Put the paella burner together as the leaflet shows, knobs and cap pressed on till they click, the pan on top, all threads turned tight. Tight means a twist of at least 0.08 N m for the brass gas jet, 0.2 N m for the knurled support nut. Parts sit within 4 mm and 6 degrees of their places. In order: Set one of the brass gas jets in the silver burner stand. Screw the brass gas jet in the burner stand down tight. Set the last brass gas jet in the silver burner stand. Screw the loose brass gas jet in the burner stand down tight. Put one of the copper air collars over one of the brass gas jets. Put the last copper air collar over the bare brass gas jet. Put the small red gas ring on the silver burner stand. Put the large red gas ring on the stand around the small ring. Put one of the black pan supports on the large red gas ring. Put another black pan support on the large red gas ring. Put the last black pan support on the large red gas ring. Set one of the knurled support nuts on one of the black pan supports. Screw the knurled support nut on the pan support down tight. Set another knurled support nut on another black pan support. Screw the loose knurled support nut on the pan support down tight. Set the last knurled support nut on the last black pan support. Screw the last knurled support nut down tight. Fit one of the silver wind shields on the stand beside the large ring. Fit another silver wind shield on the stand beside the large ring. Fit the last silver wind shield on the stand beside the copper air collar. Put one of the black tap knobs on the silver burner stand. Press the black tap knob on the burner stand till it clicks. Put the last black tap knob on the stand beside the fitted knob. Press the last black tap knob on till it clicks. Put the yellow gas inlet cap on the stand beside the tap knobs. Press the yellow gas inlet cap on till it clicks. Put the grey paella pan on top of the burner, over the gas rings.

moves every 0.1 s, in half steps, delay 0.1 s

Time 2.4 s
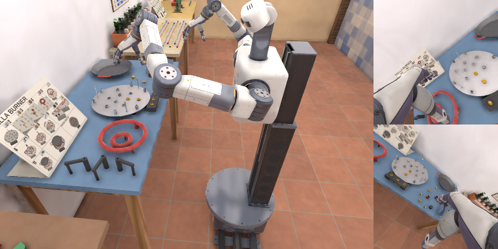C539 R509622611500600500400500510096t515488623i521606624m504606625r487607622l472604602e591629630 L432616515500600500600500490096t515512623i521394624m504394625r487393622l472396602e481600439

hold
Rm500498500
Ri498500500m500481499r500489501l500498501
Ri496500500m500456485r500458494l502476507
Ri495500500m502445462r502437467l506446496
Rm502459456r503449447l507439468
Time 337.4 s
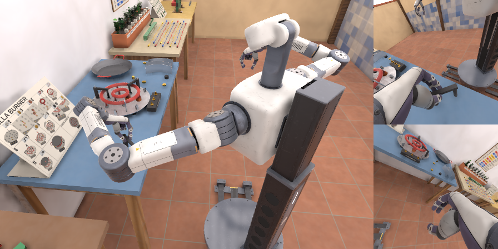C539 R586647572500600500412500547035t515522624i524571625m506571625r490540566l478540560e678622526 L430674452525595481440500420007t515465625i525444626m507443625r490459557l478459552e446637377

L487482540500458500500
L488482539502458501500
L488484539502460501500r500499499
L488484539500460500500
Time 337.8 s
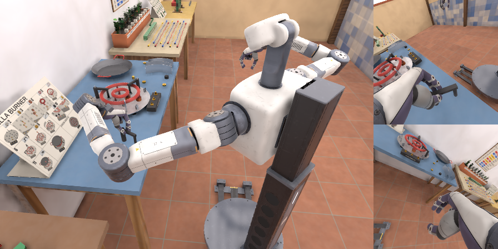C539 R586647572500600500412500547035t515522624i524571625m506571625r490540566l478540560e678622526 L428671459529595488463500407006t515465625i525444626m507443625r490458556l478458551e446636376

L488484539500460500500
L488482539502460501500
L488482539502460501500
L490482540500460500500
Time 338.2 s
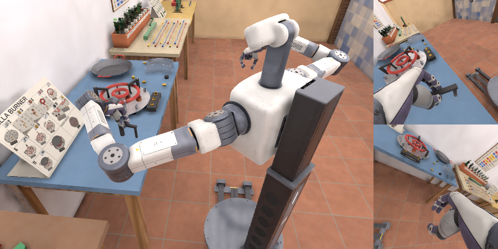C539 R586647572500600500412500547035t515522624i524571625m506571625r490540566l478540560e678622526 L426668468531595498494500400006t515465625i525444626m507443625r490457556l478458551e446636376

L488484539500460500500
L490484540500460500500
L489484537502460501500
L491482538502460501500e498490503
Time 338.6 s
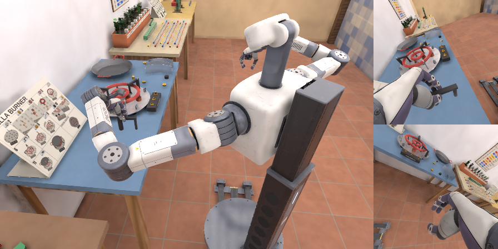C539 R586647572500600500412500547035t515522624i524571625m506571625r490540566l478540560e678622526 L424665476531595506518500402006t515465625i525444626m507443625r490457556l478458551e446635376

L491482538500460500500e496490509
L490482540500460500500e495490514
L490484540500460500500e494494518
L490482540500458500500e494492518
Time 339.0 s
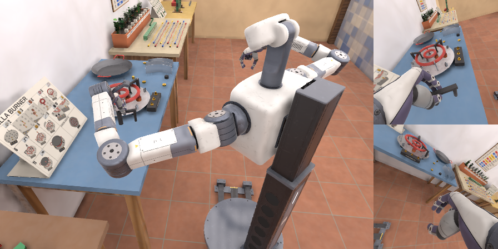C539 R586647572500600500412500547035t515522624i524571625m506571625r490540566l478540560e678621526 L422662484528595514545500411006t515465625i525444626m507443625r490457556l478458551e445633379

L491484538500460500500
L491482538500460500500
L491484538500460500500
L490484540500460500500
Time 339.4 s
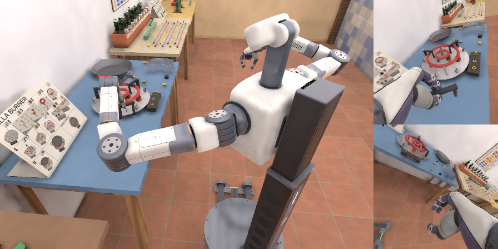C539 R586647572500600500412500547035t515522624i524571625m506571625r490540566l478540560e678622526 L419658494522595522571500429006t515465625i525444626m507443625r490457556l478458551e443632385

L490482540500460500500
L490482540500458500500
L490482540500458500500t505475490
L493484540500460500500
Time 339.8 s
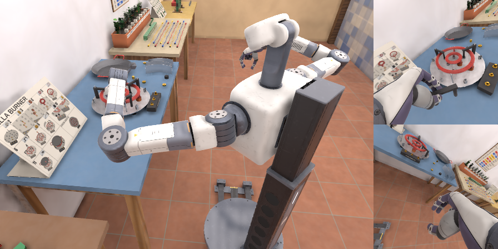C539 R586647572500600500412500547035t515522624i524571625m506571625r490540566l478540560e678622527 L417656501516595527586500450006t515465625i525444626m507443625r490457556l478458551e442631395

L493484540500460500500
L493484540500460500500
L490482540499460502500
L491482541499460502500
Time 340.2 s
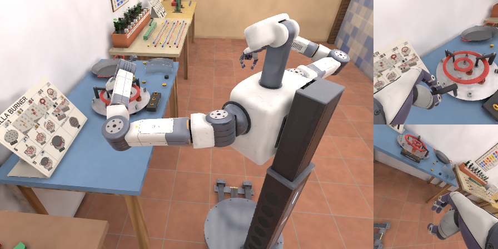C539 R586647572500600500412500547035t515522624i524571625m506571625r490540566l478540560e678622527 L415652510507595530598500479007t515465625i525444626m507443625r490457556l478458551e442630408

L491484541500460500500e507480573
L491484541500460500500
L491482541502460501500
L493484542500460500500
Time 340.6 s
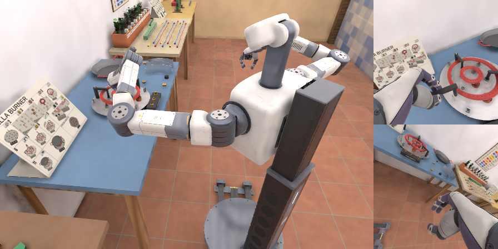C539 R586647572500600500412500547035t515522624i524571625m506571625r490540566l478540560e678622527 L413649519498595531600500507007t515465625i525444626m507443625r490457556l478458551e444627423

L491484541500460500500
L491486541499460502500
L491490541499460502500
L493500540500462500500
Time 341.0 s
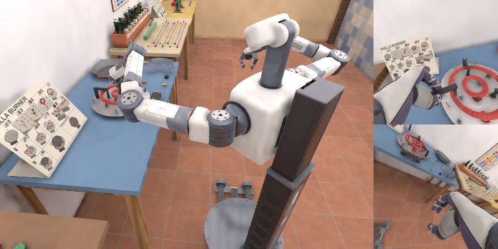C539 R586647572500600500412500547035t515522624i524571625m506571625r490540566l478540560e678622527 L411647527489595529594500535007t515465625i525444626m507443625r490457556l478458551e451623440

L494518531500468500500
L496532522499478502500
L497526510499488502500
L499510504502496501500
